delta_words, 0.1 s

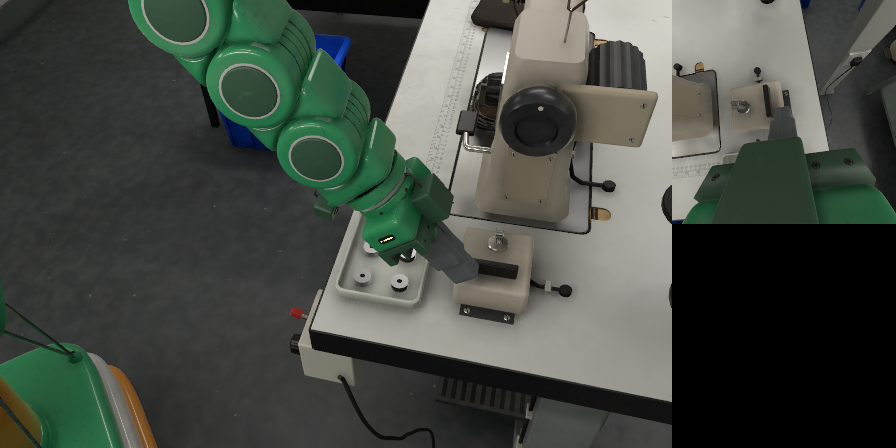R 93 529 424, 61 77 -17, -27 0 -96, 0. Camera 1360, -5 73 68, 100 7 0

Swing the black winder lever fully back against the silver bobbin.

R right 12 down 4 away 4 tipaway 0
